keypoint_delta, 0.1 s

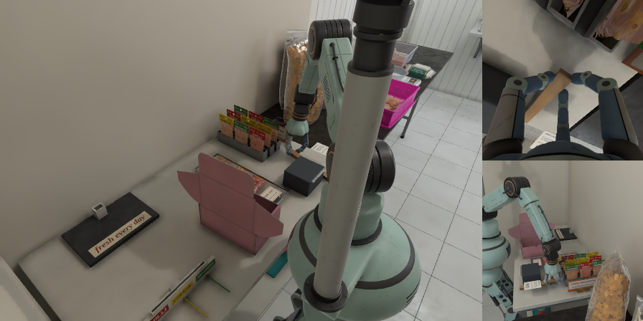R 225 796 1072, -9 99 -9, 63 12 77, 28, tips 0 -23 146, 18 13 145, -17 12 145. Base. Camera 837, 1 62 78, 100 -1 0

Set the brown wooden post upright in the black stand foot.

R489460500508502517489498494t500508497i497491498m500496499 B500500500
